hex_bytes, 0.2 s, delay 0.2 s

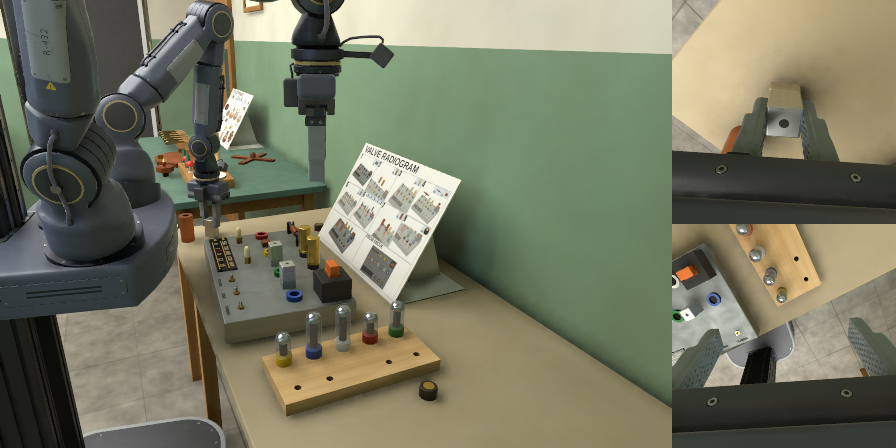R -25 164 686, 0 100 0, 1 0 -100, 110. L -355 497 1322, 0 100 0, 92 0 -39, 27. Base. Camera 538, 0 35 94, 100 -1 0

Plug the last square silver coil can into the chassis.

8077FB8028008008000007B989E6FD8017FC889D68800800800
